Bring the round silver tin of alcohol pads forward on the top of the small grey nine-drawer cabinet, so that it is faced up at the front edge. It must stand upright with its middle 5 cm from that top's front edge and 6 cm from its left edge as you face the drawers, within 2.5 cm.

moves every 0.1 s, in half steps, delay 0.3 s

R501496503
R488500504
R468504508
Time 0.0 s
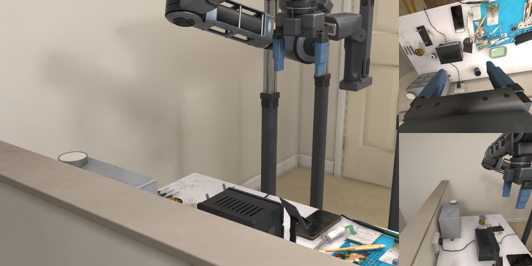C518 R555565553500600499577500436094e489530611

R445510512
R426514516e474504563
R413518518e473496577
R403520521e472516575
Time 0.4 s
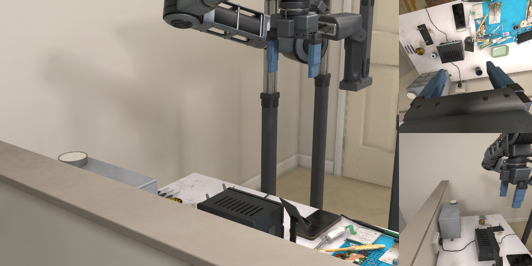C518 R547567554500600499577500436094e486533616

R399524522e473528571
R399526522e484502577
R400526520e488500570
R400524520e486522557
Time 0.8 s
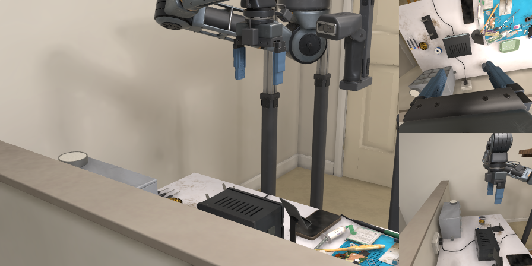C518 R526572557500600499577500436094e480535632

R400528520e486532550
R400528520
R402528520e495510543
R402530520e500496542
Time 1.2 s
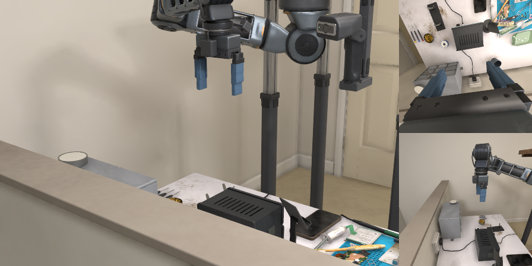C518 R503579561500600500577500436094e477539646

R402530520e498508535
R400532520e496522524
R402532519e495528515
R402532519e495530513
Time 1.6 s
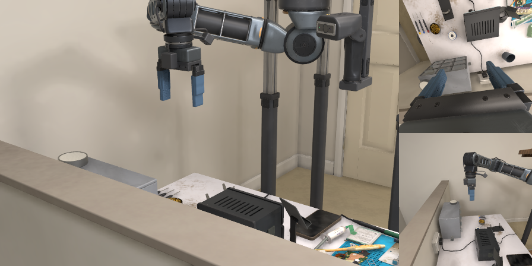C518 R478587566500600500577500436094e476541655

R402534519e496526505
R403536517e496526499
R405536517e496524492
R405538517e496524486
